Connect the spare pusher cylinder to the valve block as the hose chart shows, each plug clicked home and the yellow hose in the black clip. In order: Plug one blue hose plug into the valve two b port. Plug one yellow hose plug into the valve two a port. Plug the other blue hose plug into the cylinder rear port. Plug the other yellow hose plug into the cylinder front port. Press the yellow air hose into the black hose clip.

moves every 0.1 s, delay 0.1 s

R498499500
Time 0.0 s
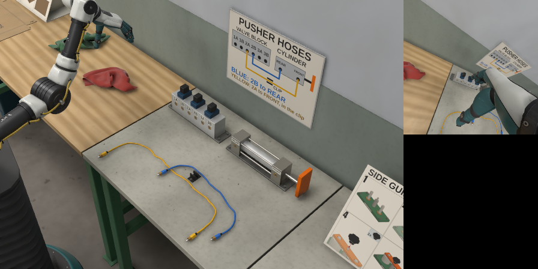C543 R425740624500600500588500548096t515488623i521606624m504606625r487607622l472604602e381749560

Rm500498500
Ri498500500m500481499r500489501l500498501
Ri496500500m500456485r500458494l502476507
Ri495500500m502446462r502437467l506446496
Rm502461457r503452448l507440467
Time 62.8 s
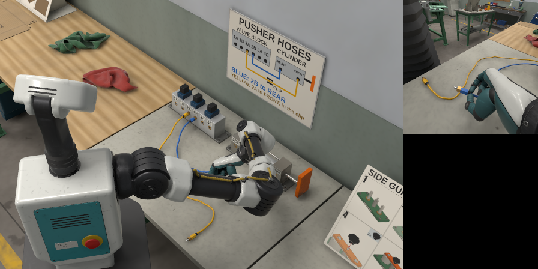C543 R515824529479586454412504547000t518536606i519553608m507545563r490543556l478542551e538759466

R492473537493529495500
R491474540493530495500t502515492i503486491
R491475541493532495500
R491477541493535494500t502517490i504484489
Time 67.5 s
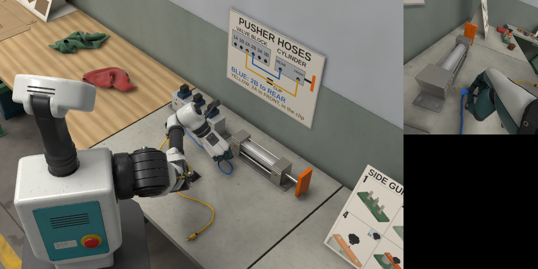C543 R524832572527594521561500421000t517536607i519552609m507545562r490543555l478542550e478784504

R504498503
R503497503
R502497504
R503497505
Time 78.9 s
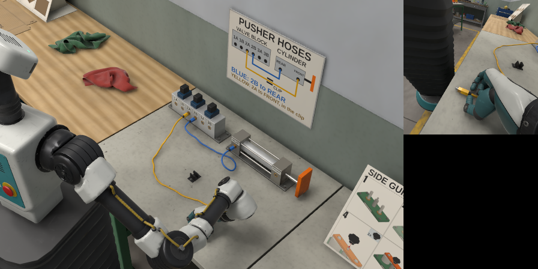C543 R495843491467590472435500576004t518533606i518561608m507543575r490540566l478539560e477777433

Rt500496500i501495500
R499499500i500495500
Ri500495500
Rt500499500i500497500
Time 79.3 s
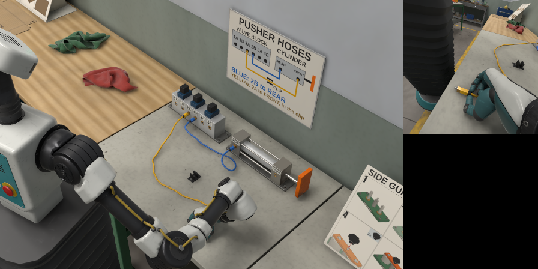C543 R495843491467590472435500576003t518531606i519555608m507543575r490540566l478539560e476778434

Rt501510496i502492495m500500498r500500499l501501499
Rt502521490i504484488m500500497r500500497l501500497
Rt503523487i504482485m500500497l501500497
Rt502519490i503483488m500500497r500500497l501500497
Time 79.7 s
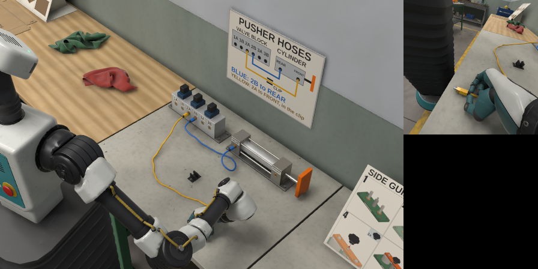C543 R495843491467590472435500576000t518535605i520552607m507543572r490540564l479539558e476778434

Rt502514493i503487492m500500497r500500497l501501497
Rt501512494i502488493m500500497
Rm500500497r500500497l500500498
Ri503487492m500500497l500500498
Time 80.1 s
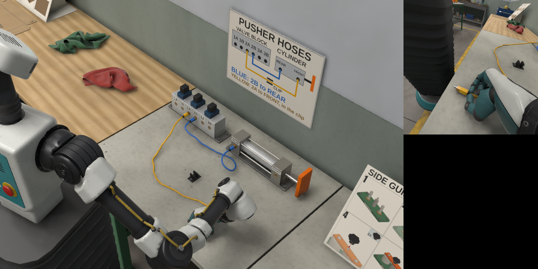C543 R495843491467590472435500576000t518536606i519552608m507543568r490540561l479540554e476778434

R499497501t501513493m500500497r500501497l500500498
R499493501
R500487501500501500500m500501497r500501498l500501499
R503481502500503500500
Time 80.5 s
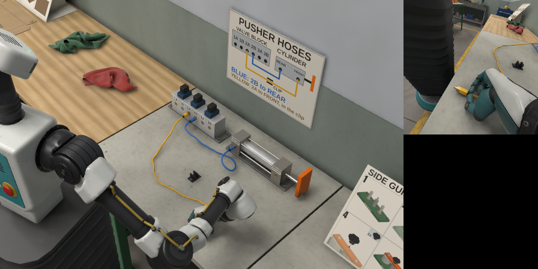C543 R495842491467590472435500576000t518536606i519552608m507544565r490541558l479540552e477778433

R507476506499508501500
R513471511498512501500i503487491r500501499l500501499
R518469517497517501500
R521471521497521501500
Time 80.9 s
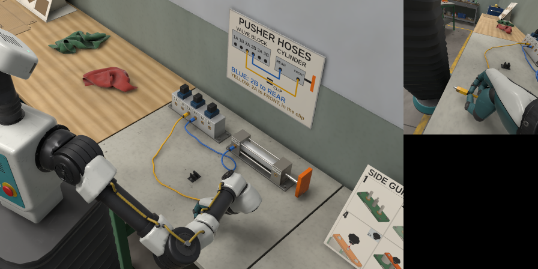C543 R499832494463589475445501584000t518536606i519552608m507545563r490541556l478541551e482770430

R524472524496525501500r499502499
R527471527495527500500t502515492i503486490
R529470530493530499500t502513493i503487491
R530471532493533499500t502516491i504484489
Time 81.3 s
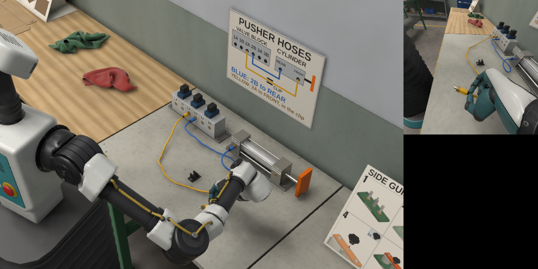C543 R510820505454587484479507597000t518536606i519552608m507545563r490543556l478542551e487763431

R531474532493535499500t502515492i503486490
R531477532493537499500t502517490i504483488
R530481530494540498500t503520487i505481485
R529486527495542498500t503522485i505479483
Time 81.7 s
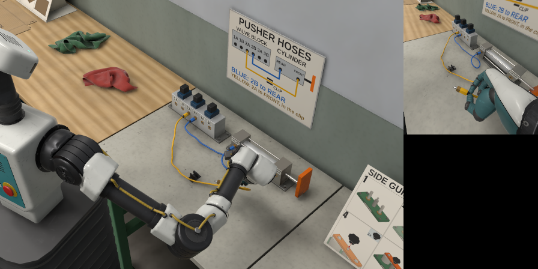C543 R523810518450587499529517594000t518536607i519552608m507545563r489543556l478542551e489761433

R527492523496542498500t504525483i506478481
R525497519498544497500t504527480i506476478
R522504514499545495500
R519509508500545494500t504526481
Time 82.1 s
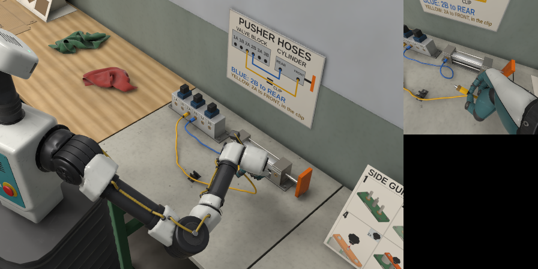C543 R535808527460588523578520560000t517537606i519552608m507544563r489543556l478542551e487767436

R516514504500545494500
R512518500500545493500t504526481
R509522498499544492500
R506523496498542492500
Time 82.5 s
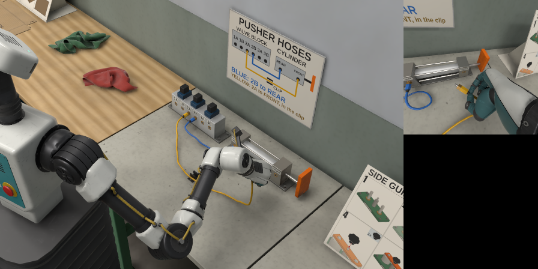C543 R543814529489590541599512501000t517537606i519552608m507545563r489543556l478542551e476782444

R505524496496540493500
R503524497494537495500
R504523501494533497500
R506522506494529499500
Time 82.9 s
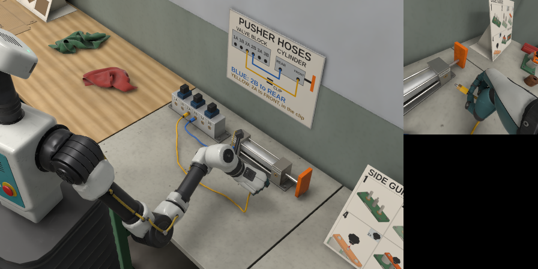C543 R547824528517592535586503449000t517537606i519552608m507545563r489543556l478542551e463795464

R509520509495523500500
R510515512497516501500
R510510511498509501500t504523484i506478481m500501499
R507505508499504500500t503519488i504481486r500501499l500501499
